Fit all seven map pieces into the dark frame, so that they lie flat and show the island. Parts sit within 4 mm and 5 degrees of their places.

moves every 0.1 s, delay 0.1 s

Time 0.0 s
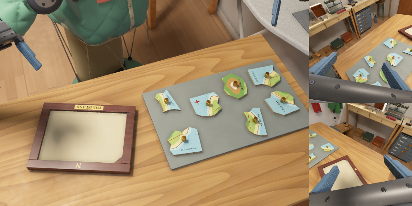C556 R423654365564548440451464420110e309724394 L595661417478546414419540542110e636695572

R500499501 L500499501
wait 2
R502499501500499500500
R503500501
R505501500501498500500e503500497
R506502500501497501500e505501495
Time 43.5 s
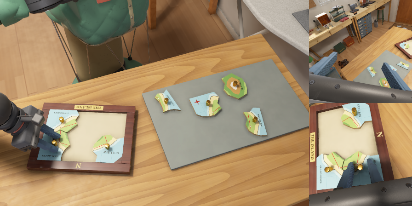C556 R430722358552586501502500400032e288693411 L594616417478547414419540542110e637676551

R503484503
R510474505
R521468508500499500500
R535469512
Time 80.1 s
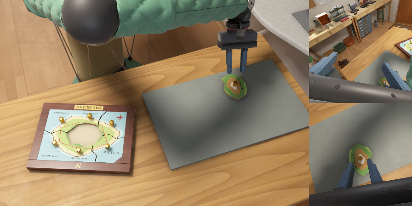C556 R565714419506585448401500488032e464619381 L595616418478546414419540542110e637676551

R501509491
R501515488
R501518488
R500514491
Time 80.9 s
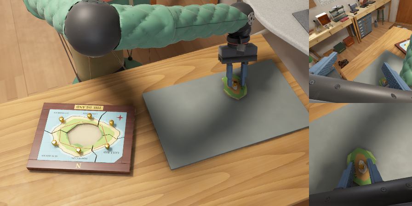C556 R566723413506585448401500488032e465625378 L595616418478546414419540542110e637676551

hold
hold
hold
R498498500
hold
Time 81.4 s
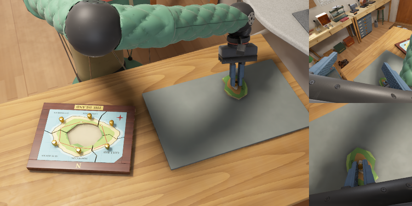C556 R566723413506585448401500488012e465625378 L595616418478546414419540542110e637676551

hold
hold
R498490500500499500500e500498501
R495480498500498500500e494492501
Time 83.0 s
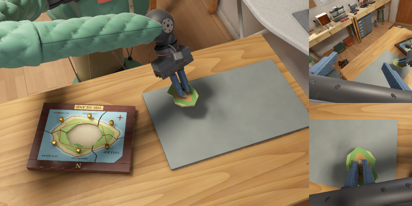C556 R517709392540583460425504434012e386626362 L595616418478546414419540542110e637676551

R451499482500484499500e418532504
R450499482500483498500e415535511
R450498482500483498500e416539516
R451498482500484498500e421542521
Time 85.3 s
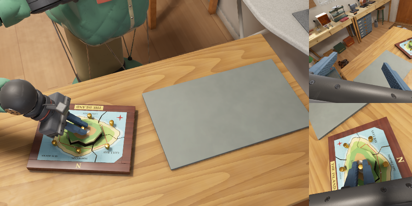C556 R450716367561579503493509401012e296685400 L594616418478547414419540542110e637676551

hold
hold
R499500501
R499502501
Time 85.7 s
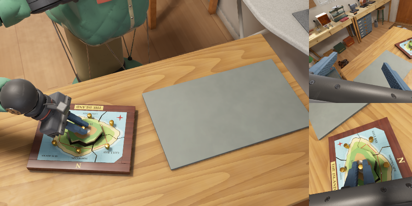C556 R450716367561579503493509401012e296685400 L595616418478547414419540542110e637676551

R499504501
R500504501
R500503501
R500502501
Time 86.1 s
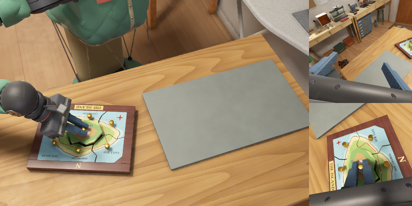C556 R450719367561579503493509401012e295686400 L594616418478547414419540542110e637676551

R499501501
R497500500500500501500
R497499499
R497499499499500501500
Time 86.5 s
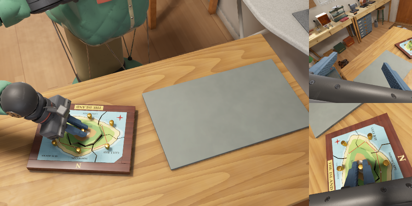C556 R449719367561579503493509401012e295686401 L594616418478547414419540542110e637676551

R498501500497500503500
R500502501496500505500
R501503502495500506500
R501503502495500506500
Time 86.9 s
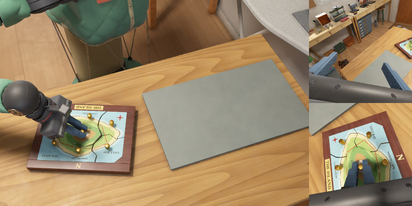C556 R449721367556583499493504400012e296684399 L595616418478546414419540542110e637676551

R500502502496500505500
R500501501498500503500
hold
hold
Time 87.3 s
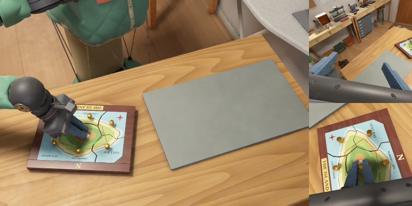C556 R449722367552585496493500400012e298683397 L595616418478546414419540542110e637676551

R500499501500500500520
hold
hold
hold
R500494501
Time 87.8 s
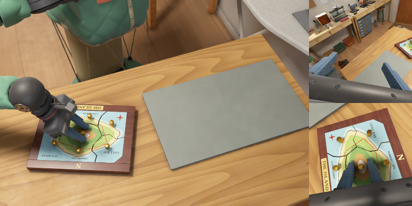C556 R449722367552585496493500400032e298683397 L595616418478547414419540542110e637676551

R500485501
R500474500
R501465498
R503457494
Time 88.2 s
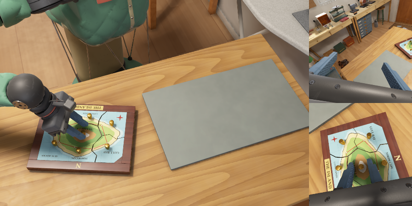C556 R449715366552585496493500400032e299681396 L594616418478547414419540542110e637676551

R505453490
R506453486e515475486
R507460483
R507469483
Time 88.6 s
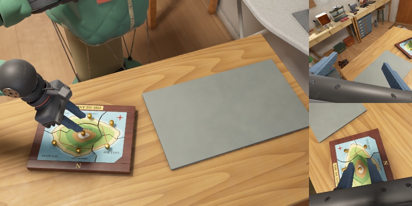C556 R451697361552585496493500400032e303673392 L595616417478547414419540542110e637676551

R506479486
R503489491
R501494496
hold
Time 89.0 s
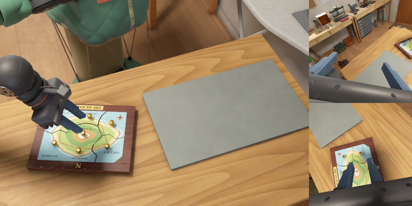C556 R453690356552585497493500400032e305670390 L595616417478547414419540542110e637676551

hold
hold
hold
hold
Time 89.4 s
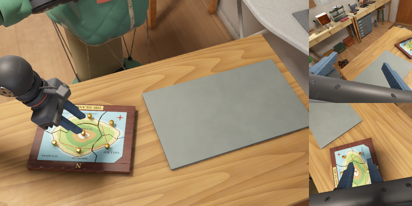C556 R453689356552585496493500400032e306670390 L594616418478546414419540542110e637676551

hold
hold
hold
hold
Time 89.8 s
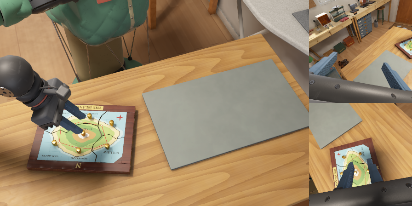C556 R453689356552585496493500400032e306670390 L595616418478547414419540542110e637676551

done
